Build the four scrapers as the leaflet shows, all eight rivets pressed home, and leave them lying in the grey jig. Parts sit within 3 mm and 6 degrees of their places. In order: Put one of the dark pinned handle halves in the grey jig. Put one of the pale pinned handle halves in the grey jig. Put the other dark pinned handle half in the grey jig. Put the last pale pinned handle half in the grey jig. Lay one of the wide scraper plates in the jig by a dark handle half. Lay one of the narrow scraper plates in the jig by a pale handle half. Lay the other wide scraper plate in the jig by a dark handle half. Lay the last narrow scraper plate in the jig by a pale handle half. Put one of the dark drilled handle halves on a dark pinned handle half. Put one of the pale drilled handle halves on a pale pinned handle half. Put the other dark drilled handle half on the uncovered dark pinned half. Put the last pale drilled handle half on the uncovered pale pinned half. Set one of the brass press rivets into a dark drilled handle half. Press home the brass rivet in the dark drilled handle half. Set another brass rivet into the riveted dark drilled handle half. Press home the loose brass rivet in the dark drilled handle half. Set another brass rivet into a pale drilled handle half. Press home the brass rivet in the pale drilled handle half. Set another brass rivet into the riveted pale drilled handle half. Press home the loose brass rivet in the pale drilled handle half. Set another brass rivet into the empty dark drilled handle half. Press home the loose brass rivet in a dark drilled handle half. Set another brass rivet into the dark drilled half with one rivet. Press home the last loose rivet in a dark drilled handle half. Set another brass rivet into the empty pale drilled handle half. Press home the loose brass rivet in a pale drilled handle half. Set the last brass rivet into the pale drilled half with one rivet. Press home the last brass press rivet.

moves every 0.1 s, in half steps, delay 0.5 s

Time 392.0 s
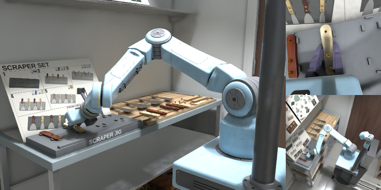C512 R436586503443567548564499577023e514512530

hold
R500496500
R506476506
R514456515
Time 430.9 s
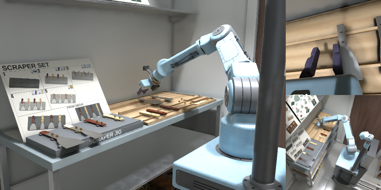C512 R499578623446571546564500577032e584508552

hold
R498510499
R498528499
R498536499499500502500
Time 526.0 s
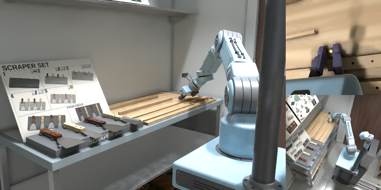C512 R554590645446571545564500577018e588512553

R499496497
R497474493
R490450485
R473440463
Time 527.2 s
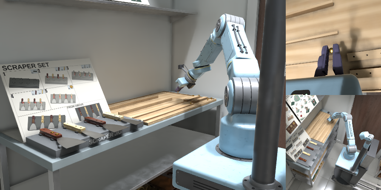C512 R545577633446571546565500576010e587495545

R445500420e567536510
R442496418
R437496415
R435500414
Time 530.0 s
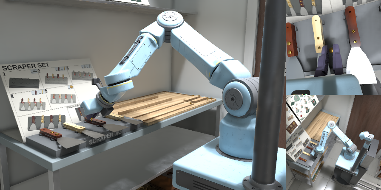C512 R450578499446571546564500576010e522497526

R492506505
R480516514
R477520514
R489512507
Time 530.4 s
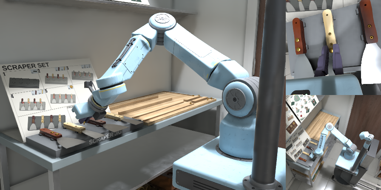C512 R446579493445570545564500577010e516498523

R499506502
R502506501
R500506500
R500504500
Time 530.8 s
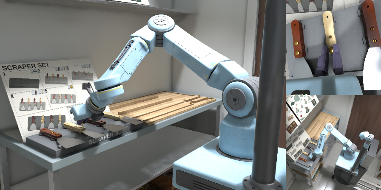C512 R443581495446570545564500577010e515500523

R500504500
hold
hold
hold
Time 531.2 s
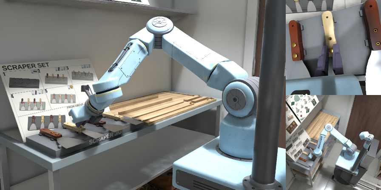C512 R442583495445570545564500577010e514502524

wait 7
R500500500501500498511
hold
hold
hold
hold
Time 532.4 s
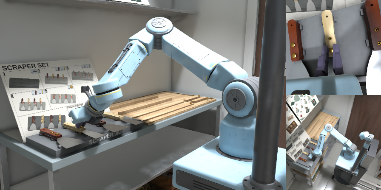C512 R442583495445570545564500577010e514502523

R502500504
R504496505
R504488505
R502484501e509494505
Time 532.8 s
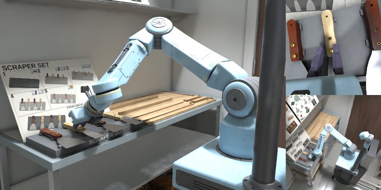C512 R442583495446571546564500577021e513502523

hold
hold
hold
hold
R493500489
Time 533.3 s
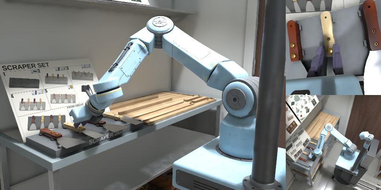C512 R443582496446571546564500577021e515501524

R487502478
R489510484
R495518497
R496518502
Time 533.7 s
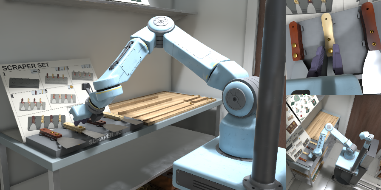C512 R443581496446571546564500577021e515501524

R495520504
R494524506498500499500
R494528506
hold
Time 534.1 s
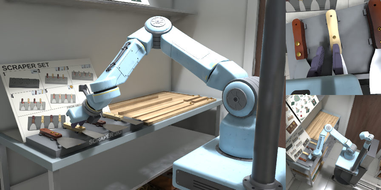C512 R441582493446571546564500577021e512502522

hold
R496510502e502510508
R503492502e514496508
R521474520e535480516
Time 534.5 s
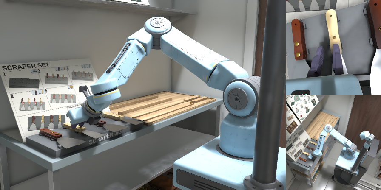C512 R441583493445570546564500576021e511502522

R542462539497500501497e558466528
R560474560e575468543
R571492571500500500500e583478548
R579500578e591484550
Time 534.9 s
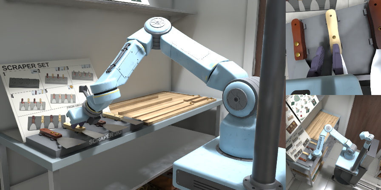C512 R441583493446570546564500576021e512502522

R579500578e596488546
R576500579e600490539
R577500577e603490534
R577500577e606492529
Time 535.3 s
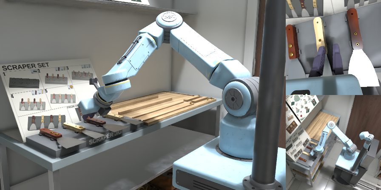C512 R451577503446571545564501576018e523497528

R579500578e609496524
R578500580e612498516
R577500577e611498509
R577500577e609500501
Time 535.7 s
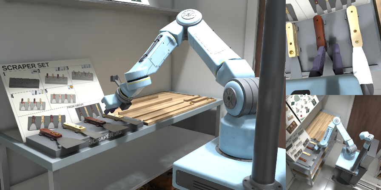C512 R469577520446571545564500577018e544494538

R577500577e606502494
R577500577e602502489
R579500578502500501500
R579500578
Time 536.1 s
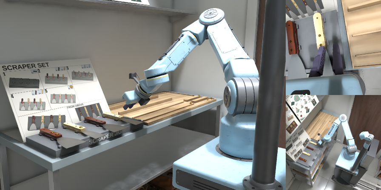C512 R486577537446571545564500577018e569493543

R577502577
R579500578
R581500579
R577500577
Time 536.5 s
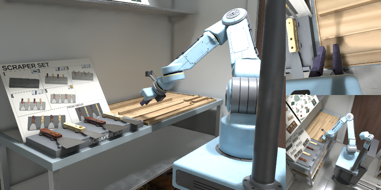C512 R503577554446571545564500577018e592493542

R579502578
R579502578
R578500575
R579500578
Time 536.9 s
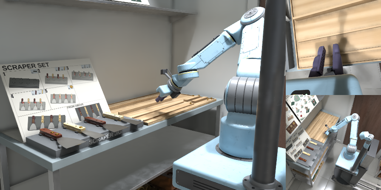C512 R520577571446571545564500577018e610492537

R577502577
R577502577
R578502575
R577500574
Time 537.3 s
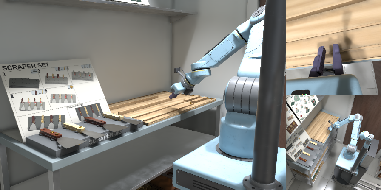C512 R537577588446571545564500577018e617490531

R576500576
R576502576499500497500
R577502574
R577504574
